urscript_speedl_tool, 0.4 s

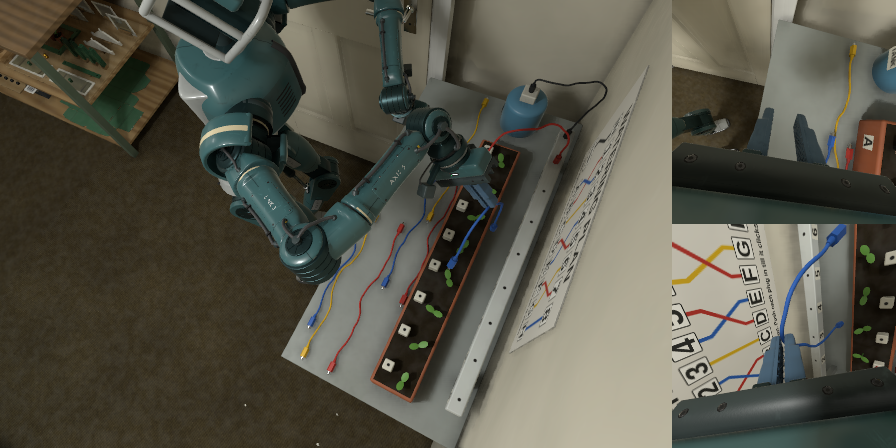R 186 844 388, 56 74 -37, -68 67 30, 4. L 70 1079 779, 24 86 45, 88 0 -47, 26. Base. Camera 2026, -12 92 38, 99 13 0

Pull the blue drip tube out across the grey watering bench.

speedl(in_tool([-0.061, 0.028, -0.014, -0.04, -0.03, -0.06]), a=5) # right
rq_move(242) # right
speedl(in_tool([-0.005, -0.021, 0.005, 0.00, 0.00, 0.00]), a=5) # left
rq_move(194) # left
set_base([0.000, 0.000, 0.000])
